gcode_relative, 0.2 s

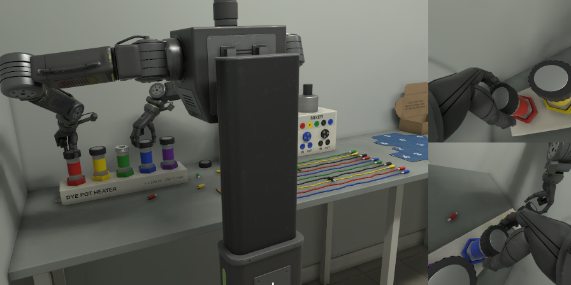R 489 144 176, 0 -2 -100, -31 95 -2, 62, tips 13 2 104, 20 77 105, 5 77 105, -8 34 52, -18 34 47. L 499 409 176, -2 -1 -100, -97 -24 2, 63, tips 12 -2 104, 20 -77 105, 5 -77 105, -8 -33 51, -18 -33 46. Base. Camera -825 452 528, 88 -40 -27, -43 -90 -4

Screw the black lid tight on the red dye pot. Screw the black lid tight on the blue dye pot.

T1 G91 G1 X-0.1 Y0.8 Z0.0 A0.6 B0.0 C6.1 S62.6
T1 M100 (ring) 0.1 -0.1 2.0
T2 G91 G1 X0.9 Y1.4 Z0.2 A-0.3 B-0.5 C6.5 S62.6
T2 M100 (ring) 0.1 -0.4 1.6
T2 M100 (little) 0.9 -0.2 0.5
